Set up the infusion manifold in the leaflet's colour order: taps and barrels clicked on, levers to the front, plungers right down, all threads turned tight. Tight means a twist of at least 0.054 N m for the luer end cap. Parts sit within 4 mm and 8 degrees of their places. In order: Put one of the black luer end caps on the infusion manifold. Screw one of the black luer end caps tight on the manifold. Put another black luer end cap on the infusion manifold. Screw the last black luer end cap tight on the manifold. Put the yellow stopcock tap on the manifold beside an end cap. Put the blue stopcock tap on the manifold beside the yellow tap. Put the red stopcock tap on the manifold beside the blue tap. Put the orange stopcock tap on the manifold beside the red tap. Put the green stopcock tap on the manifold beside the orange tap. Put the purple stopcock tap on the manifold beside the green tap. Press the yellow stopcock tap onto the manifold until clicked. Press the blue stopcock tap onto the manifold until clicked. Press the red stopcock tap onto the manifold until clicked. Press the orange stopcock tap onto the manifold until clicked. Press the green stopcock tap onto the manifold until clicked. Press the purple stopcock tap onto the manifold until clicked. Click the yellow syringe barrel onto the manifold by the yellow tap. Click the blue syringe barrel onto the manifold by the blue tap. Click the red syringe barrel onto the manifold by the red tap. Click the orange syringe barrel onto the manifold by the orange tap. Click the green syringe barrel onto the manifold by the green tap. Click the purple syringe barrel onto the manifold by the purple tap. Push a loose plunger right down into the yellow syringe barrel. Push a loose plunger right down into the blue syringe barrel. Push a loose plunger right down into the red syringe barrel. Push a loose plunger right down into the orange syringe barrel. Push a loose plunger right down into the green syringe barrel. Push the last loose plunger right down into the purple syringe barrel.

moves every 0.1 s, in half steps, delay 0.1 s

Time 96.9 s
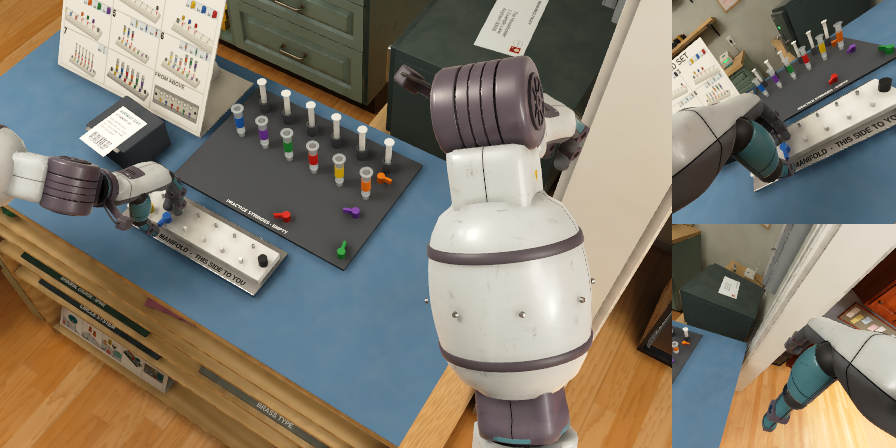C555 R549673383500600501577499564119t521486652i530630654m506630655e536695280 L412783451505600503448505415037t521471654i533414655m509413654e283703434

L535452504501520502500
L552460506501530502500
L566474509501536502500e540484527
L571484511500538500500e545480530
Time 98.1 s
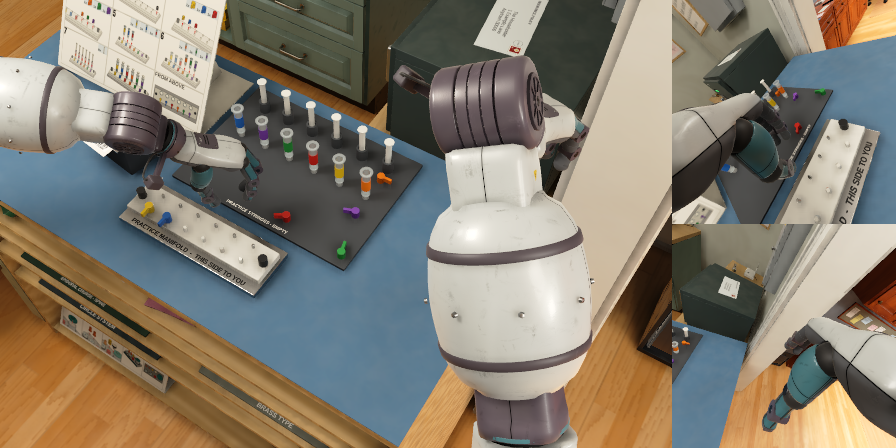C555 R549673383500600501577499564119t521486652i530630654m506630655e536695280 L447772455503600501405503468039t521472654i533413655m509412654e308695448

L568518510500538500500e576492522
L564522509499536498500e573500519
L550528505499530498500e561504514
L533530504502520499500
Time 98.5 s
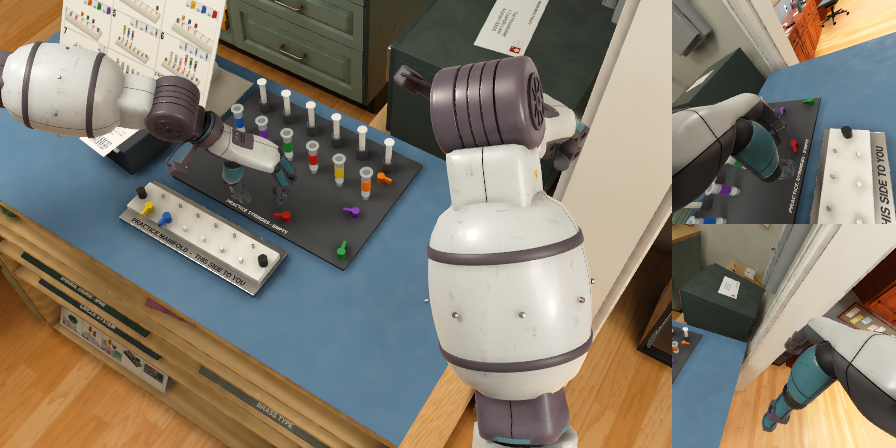C555 R549673383500600501577499564119t521486652i530630654m506630655e536695280 L461775457503600500400503494039t521472654i533413655m509412654e324692452

L516530503502510499500
L507522502
L500514500
L499510498
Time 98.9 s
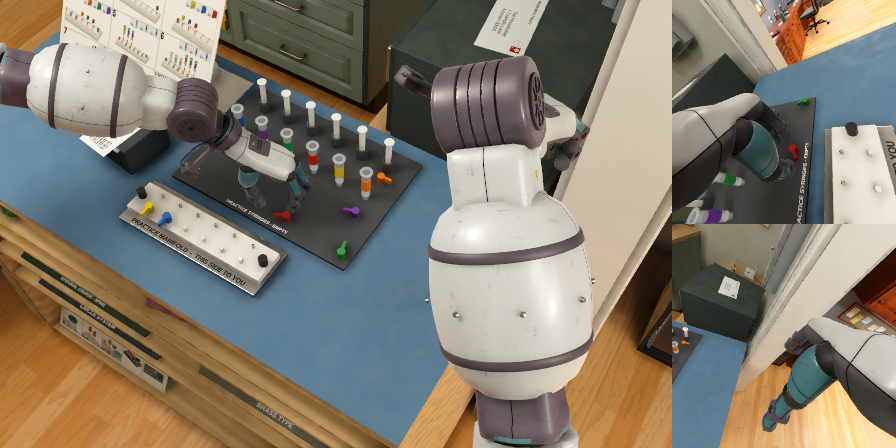C555 R549673383500600501577499564119t521486652i530630654m506630655e536695280 L466781457503600500400503504039t521472654i533413655m509412654e330694453

hold
hold
hold
L502506499
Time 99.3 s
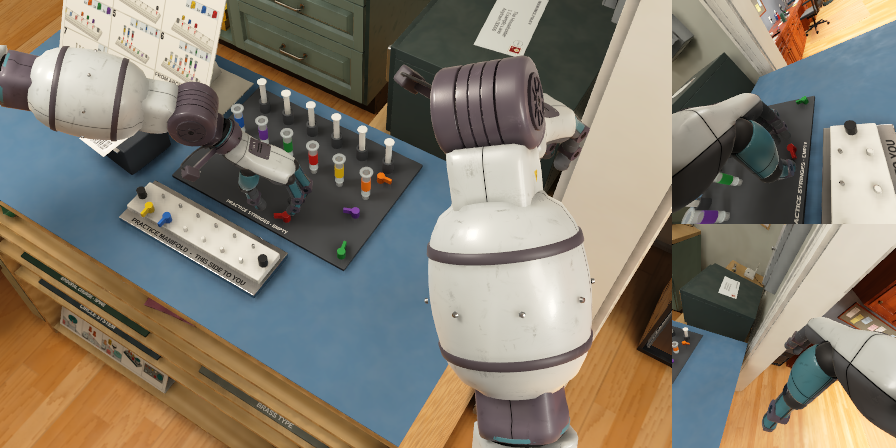C555 R549673383500600501577499564119t521486652i530630654m506630655e536695280 L466782457503600500400503504039t521472654i533413655m509412654e330695454

L505516496
L509528495
L509534495
L506530498
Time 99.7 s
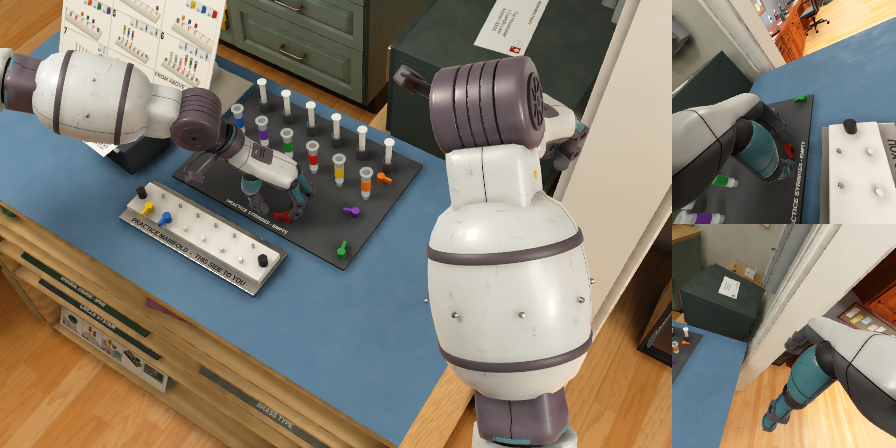C555 R549673383500600501577499564119t521486652i530630654m506630655e536695280 L467786457503600500400503504039t521472654i533413655m509412654e332696454

L502522499
hold
hold
hold
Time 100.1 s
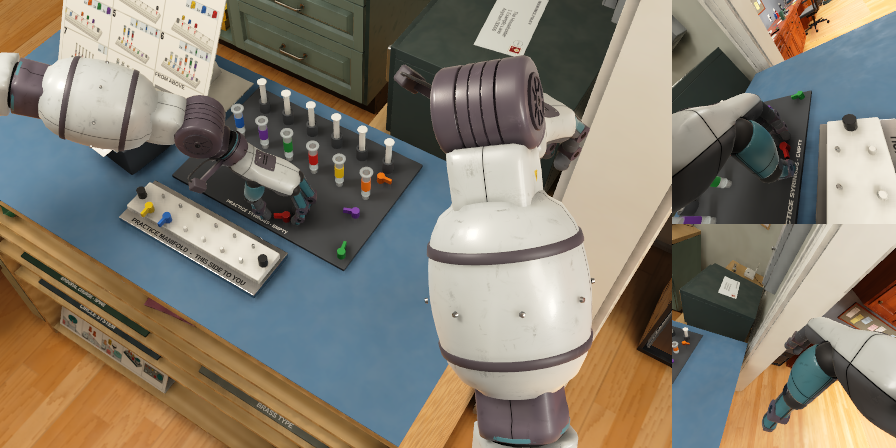C555 R549673383500600501577499564119t521486652i530630654m506630655e536695280 L468789456503600500400503504039t521471653i533413655m509412654e334697454

Lt500496500i500505500m500503500
Lt500494500i500507500m500505500
hold
Lt500494500i500507500m500505500
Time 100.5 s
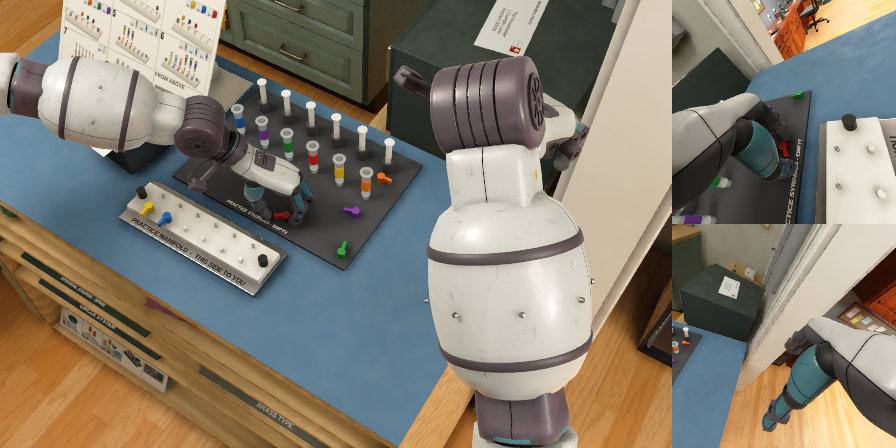C555 R549673383500600501577499564119t521486652i530630654m506630655e536695280 L467789456503600500400503504033t521470654i533418655m509416654e334697454

Lt500494500i500507500m500505500
Lt500494499i500507499m500505500
Lt500492499i500507499m500505500
Lt500495499i500502500m500501500
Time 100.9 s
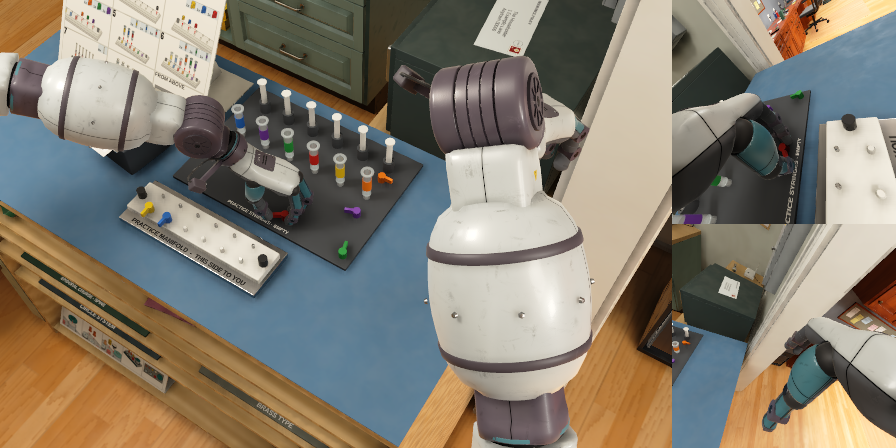C555 R549673383500600501577499564119t521486652i530630654m506630655e536695280 L467789456503600500400503504023t521467654i533425655m509421655e334697454

Lt501492498i500502499m500502499
Lt501488497i499503499m500503498
Lt501488497i499505498m500505498
hold
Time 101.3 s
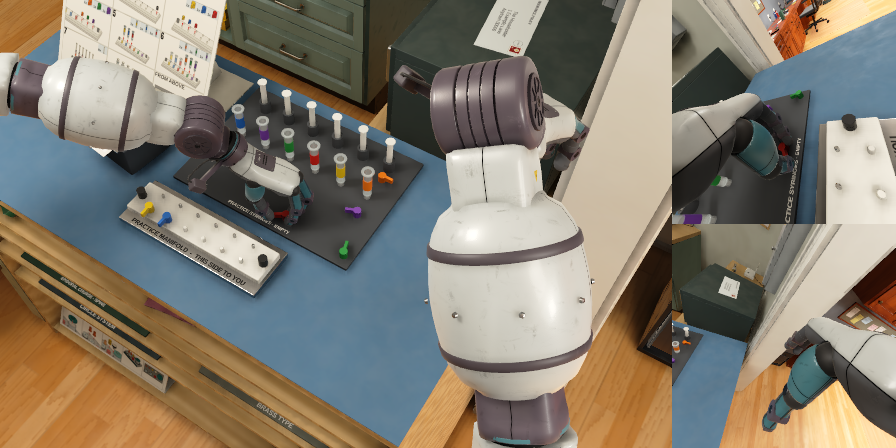C555 R549673383500600501577499564119t521486652i530630654m506630655e536695280 L467789456503600500400503504021t522464653i534425655m509420655e334697454

Lm500506498
hold
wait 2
L500496500
L500486500e496490499
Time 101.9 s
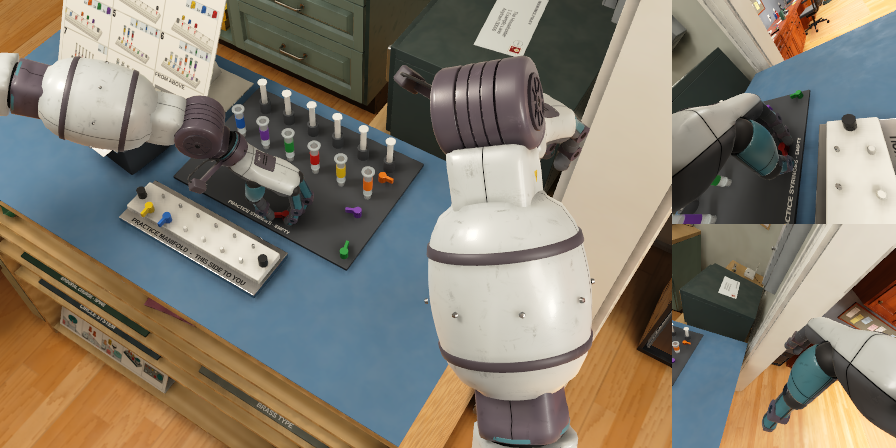C555 R549673383500600501577499564119t521486652i530630654m506630655e536695280 L468789456503600500400503504021t522464653i534426655m509421655e334697454

L493470498498494501500e489482497
L480452496498486501500e467480494
L464446493500476500500e446482490
L450458487500470500500e437488486
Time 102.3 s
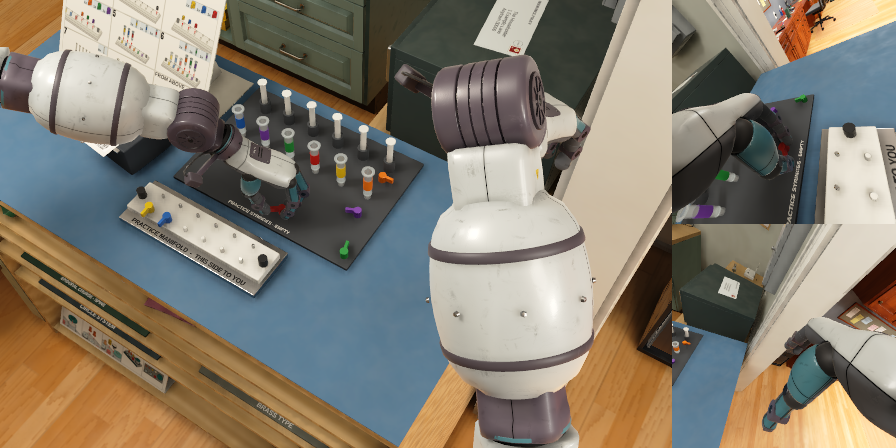C555 R549673383500600501577499564119t521486652i530630654m506630655e536695280 L465782456503600500400503497021t522464653i534426655m509421655e331694454

L443466485500464500500e432496484
L441476485500462500500e436500483
L438486484501462502500
L441488487501462502500
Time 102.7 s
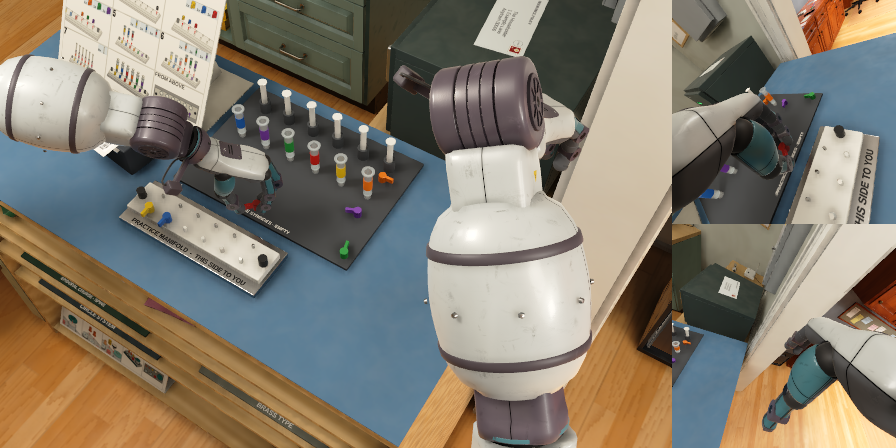C555 R549673383500600501577499564119t521486652i530630654m506630655e536695280 L453776453503600501404504473021t522464653i534426655m509421655e317693450

L441492485500462500500
L440496483498462501500
L440496483498460501500
L441498485501460502500
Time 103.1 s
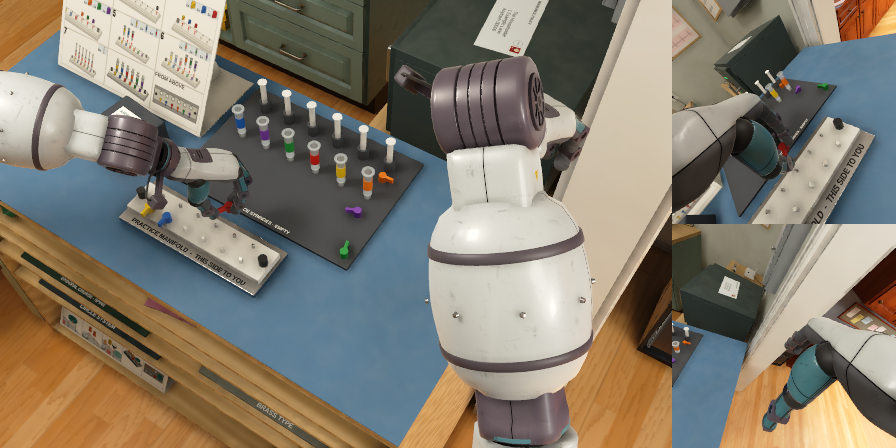C555 R549673383500600501577499564119t521486652i530630654m506630655e536695280 L441775450503600501415503448021t522464653i534426655m509421655e306696447

L441502485501462502500
L441506485501462502500
L445508484501464502500
L450510487501468502500e478502490
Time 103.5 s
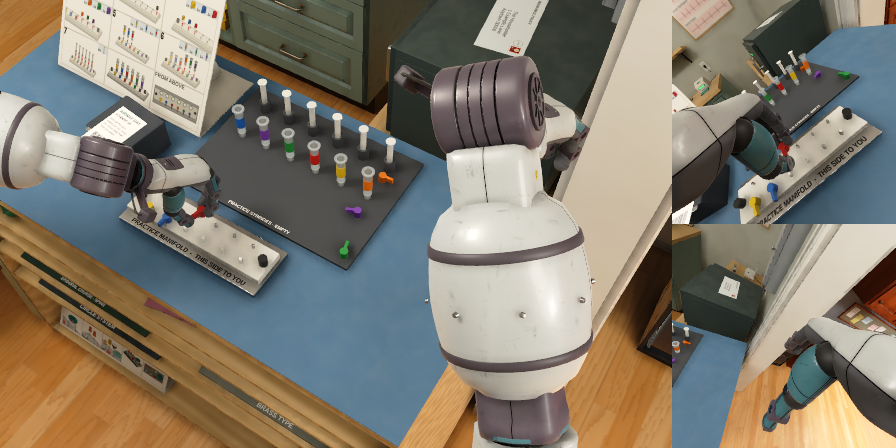C555 R549673383500600501577499564119t521486652i530630654m506630655e536695280 L429775447503600502432504427021t522464653i534426655m509421655e297699443

L461514489501474502500e490500495
L473518494501482502500
L484522495499490503500
L496516499
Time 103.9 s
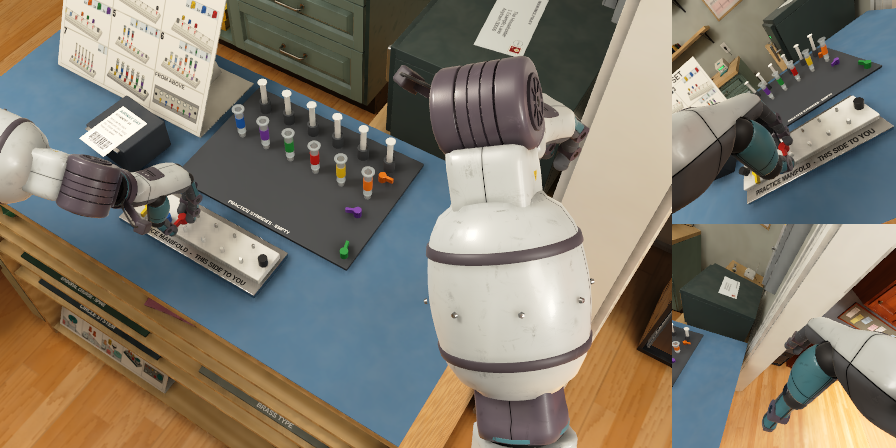C555 R549673383500600501577499564119t521486652i530630654m506630655e536695280 L422778445502600503445504417021t522464653i534426655m509421655e294700441

L500514500
L500510500
hold
L500502500
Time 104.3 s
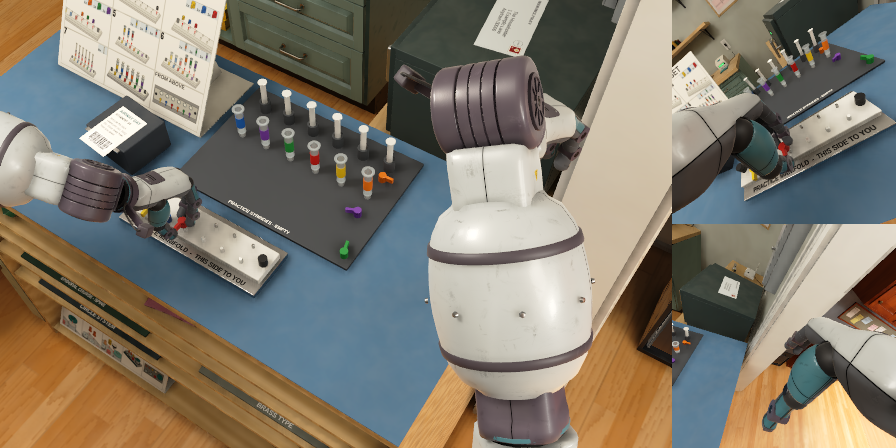C555 R549673383500600501577499564119t521486652i530630654m506630655e536695280 L421780445502600503446503416021t522464653i534426655m509421655e295700442

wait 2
L500500500
hold
L499502498502502499500
L501502497504502501500
L501504497505504503500
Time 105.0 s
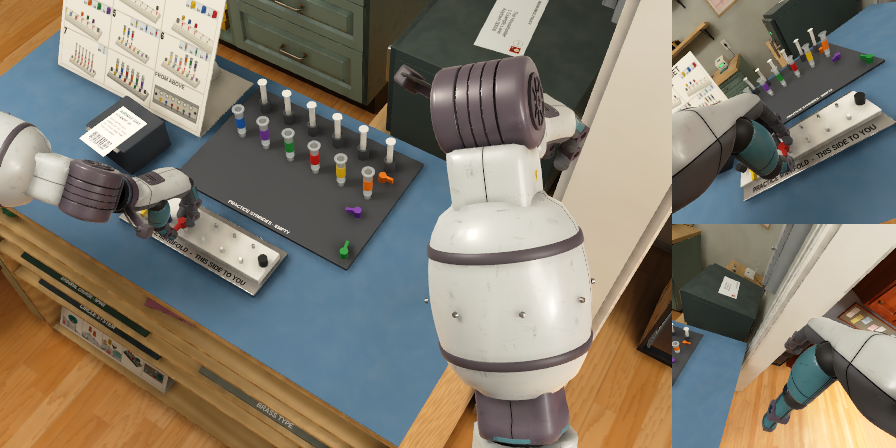C555 R549673383500600501577499564119t521486652i530630654m506630655e536695280 L421781445502600503445503416021t522464653i534426655m509421655e295700441

L504506499505504503500
L502510499503504501500t500490498m500507497
L502514499
L500516500
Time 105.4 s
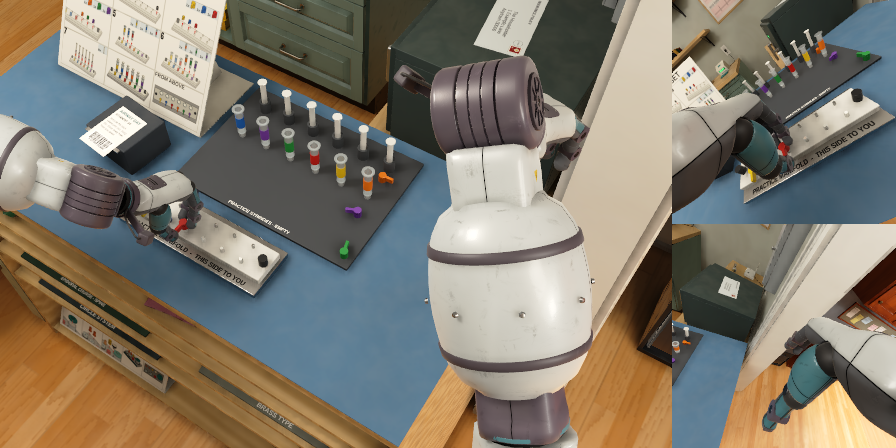C555 R549673383500600501577499564119t521486652i530630654m506630655e536695280 L422782444501600506443505418021t522464653i534426655m509421655e296701442

L500516500
L500510500
hold
hold
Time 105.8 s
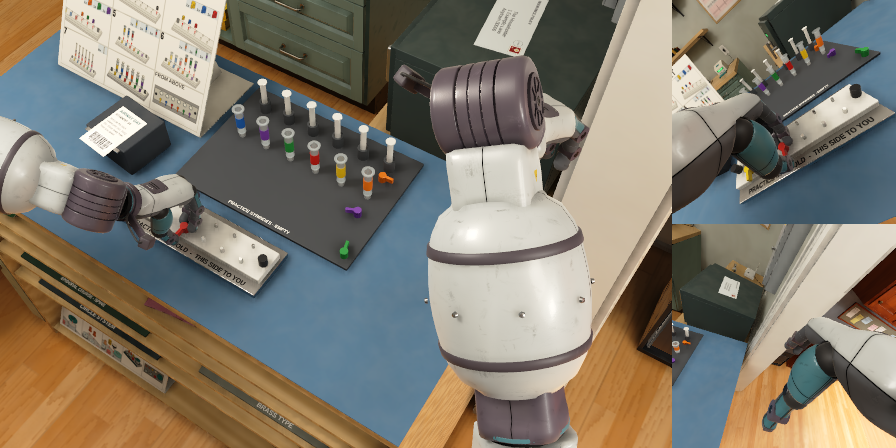C555 R549673383500600501577499564119t521486652i530630654m506630655e536695280 L422784444501600506443505418021t521465654i534426654m509421654e296701442

Lt500495499i500502500m500503499
Lt500501500i500501500m500501500
Li500499500m500499500
hold
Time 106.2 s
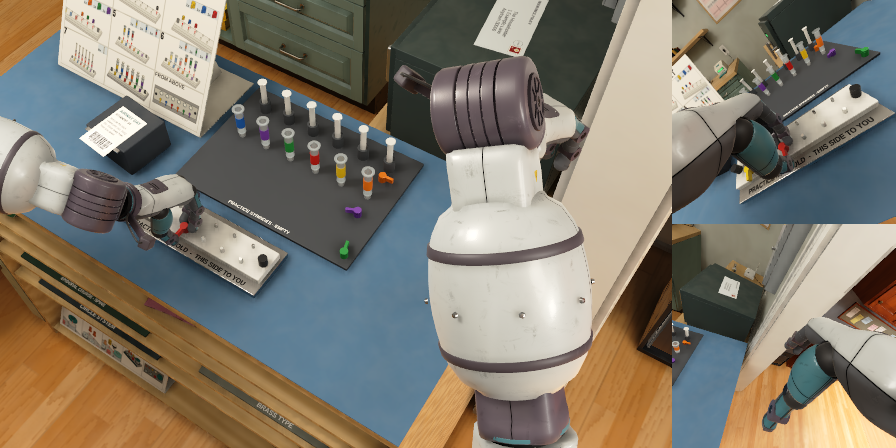C555 R549673383500600501577499564119t521486652i530630654m506630655e536695280 L422784444501600506443505418022t521466654i534426655m509421654e296701442

Lt500501500i500498500m500499500
Li500498500m500499500
Lt500505500i500494500m500495500
Lt500505500i500487500m500491500
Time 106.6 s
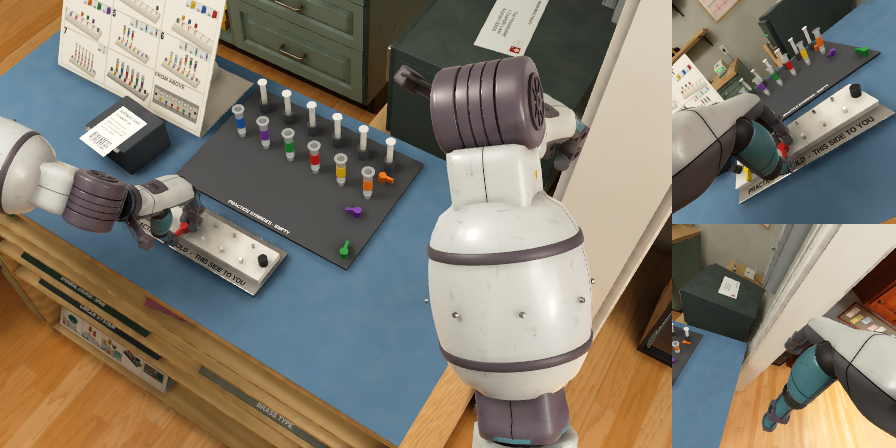C555 R549673383500600501577499564119t521486652i530630654m506630655e536695280 L422785444501600506443505418025t521467654i534424655m509420654e296701442

Lt500503500i500489500
Li500494500m500497500
Lm500502500
Li500501500
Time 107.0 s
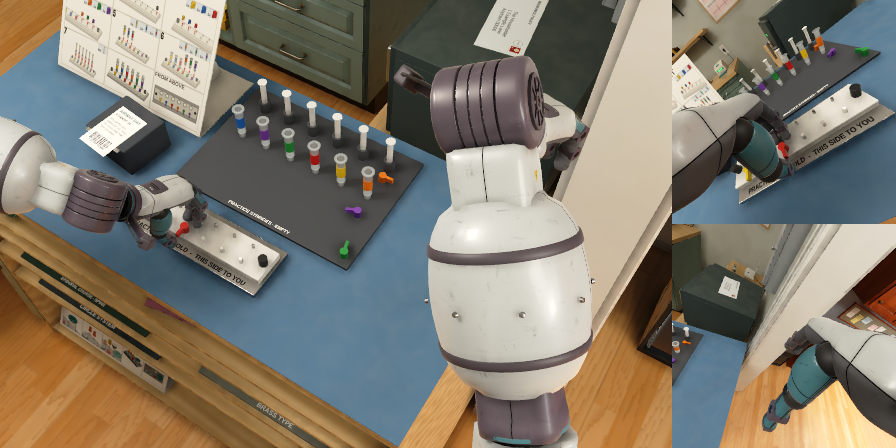C555 R549673383500600501577499564119t521486652i530630654m506630655e536695280 L422785444501600506443505418039t521471654i534413655m509411654e296701442

hold
hold
L500494500
L500482500
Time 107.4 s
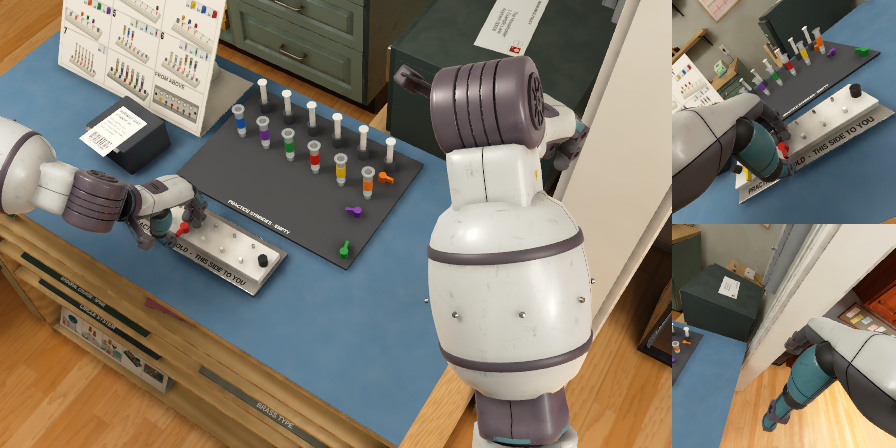C555 R549673383500600501577499564119t521486652i530630654m506630655e536695280 L422785444501600506443505418037t521471654i534414655m509414654e296701442

L505464503502498499500t500501499i500499500m500498500
L516444505502492499500
L537434511500482500500e545474523
L562436518499472498500e587460537
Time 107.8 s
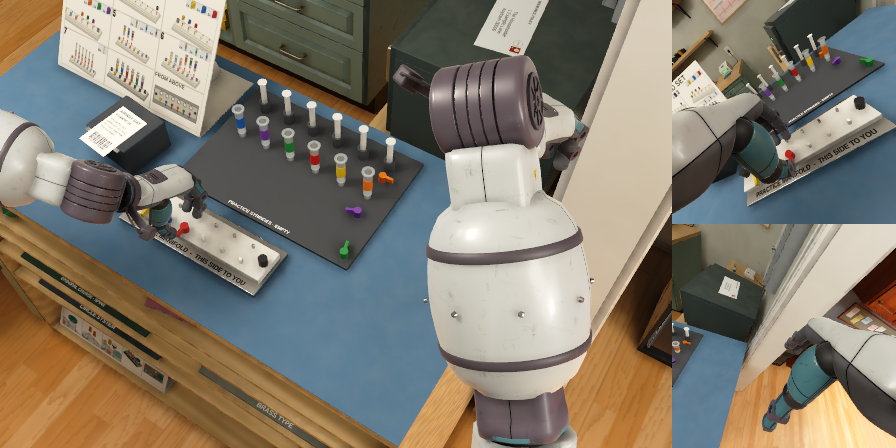C555 R549673383500600501577499564119t521486652i530630654m506630655e536695280 L424776445501600507446506416039t521472653i534413655m509412654e297700443

L581444525501464497500e617456545
L588456527501462497500e628460541
L589466528501460497500e635470535
L586472527503460497500e634472527
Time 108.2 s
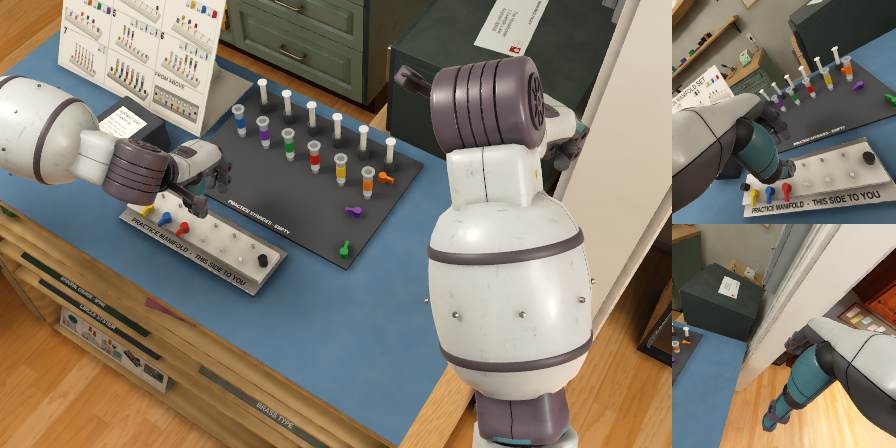C555 R549673383500600501577499564119t521486652i530630654m506630655e536695280 L439766450502600507468507406039t521472653i534413655m509412654e317692450

L584476526503460497500e632478519
L586476527503460497500e628478512
L586486525501460497500e626488506
L586488527501460497500e618488500
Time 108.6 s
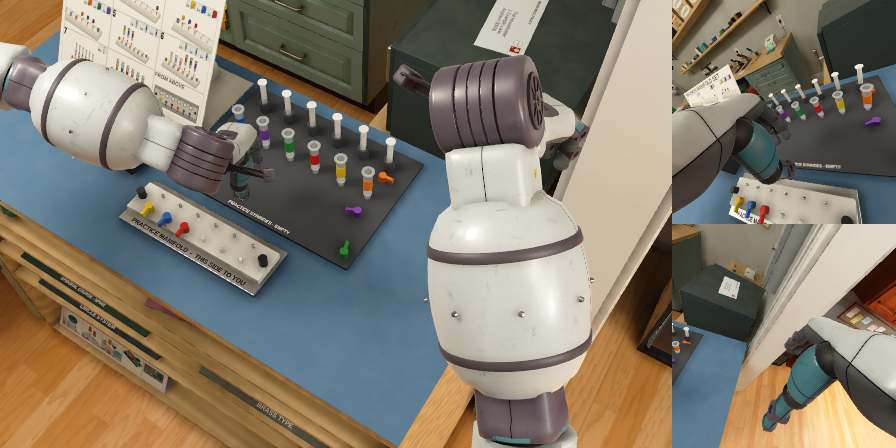C555 R549673383500600501577499564119t521486652i530630654m506630655e536695280 L456761456502600508496508400039t521472653i534413655m509412654e342687454

L587488529503462495500e615490493
L586492527503462495500e614498489
L584496526503460495500e613506485
L584500526501460496500e615512480
